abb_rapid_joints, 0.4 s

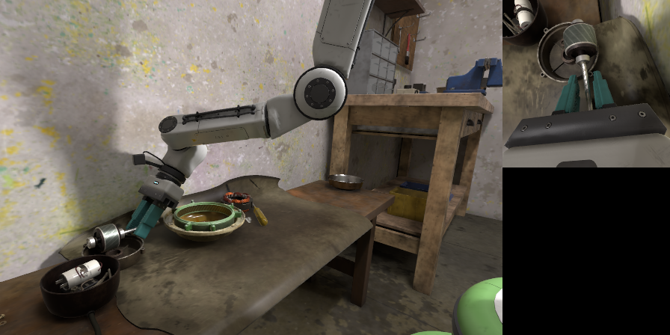R joints 4 5 -32 76 42 -66 104, 686 258 500, -3 64 -77, 100 4 0, 26. Torso joints 372. Camera 115 520 766, 66 -73 -20, -74 -67 3
MoveAbsJ [3.9,4.7,-32.2,76.2,41.8,-66.4,103.7], vmax, fine, tool0;
g_MoveTo 26.3;
Set_torso [371.8];

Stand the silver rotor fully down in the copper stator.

g_MoveTo 0.4;
